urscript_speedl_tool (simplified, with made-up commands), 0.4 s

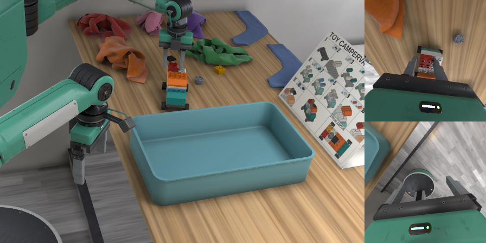R -128 798 948, 0 100 0, -28 0 -96, 110. L 60 920 1656, 0 100 -2, 100 1 1, 45. Base. Camera 1025, 6 57 82, 99 -10 0

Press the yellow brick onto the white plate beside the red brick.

right: speedl(in_tool([0.000, 0.000, 0.000, 0.00, 0.00, 0.00]), a=5)
right: rq_move(0)
left: speedl(in_tool([-0.001, 0.002, -0.027, 0.00, 0.00, 0.00]), a=5)
left: rq_move(150)
set_base([0.000, 0.000, 0.000])
